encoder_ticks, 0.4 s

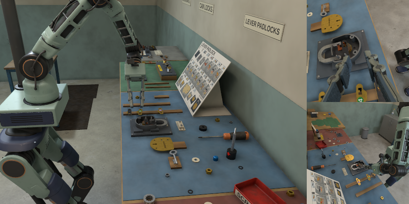R joints 0 38 35 114 -58 80 -20, 420 14 88, 0 -71 -71, -100 -1 1, 32. Torso joints 363. Base. Camera 362 -1042 590, 11 90 -43, 99 -12 1
2050,2485,2451,3347,1390,2954,1816,32,363,0,0,2048

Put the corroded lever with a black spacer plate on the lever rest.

2122,2489,2418,3349,1320,2904,1765,32,364,0,0,2048
